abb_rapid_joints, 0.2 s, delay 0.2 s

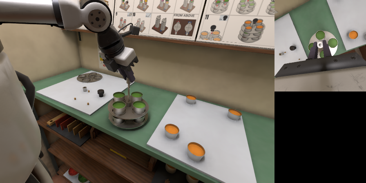R joints -96 106 74 134 84 62 -34, 647 114 183, 52 -10 -85, -18 -98 0, 18. Torso joints 628. Camera 274 -114 364, 78 40 -48, 48 -88 5
MoveAbsJ [-96.4,106.4,73.5,134.2,83.9,62.5,-33.8], vmax, fine, tool0;
g_MoveTo 17.7;
Set_torso [628.0];

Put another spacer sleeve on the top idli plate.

MoveAbsJ [-96.3,106.0,74.8,134.8,85.4,61.8,-34.3], vmax, fine, tool0;
g_MoveTo 9.1;
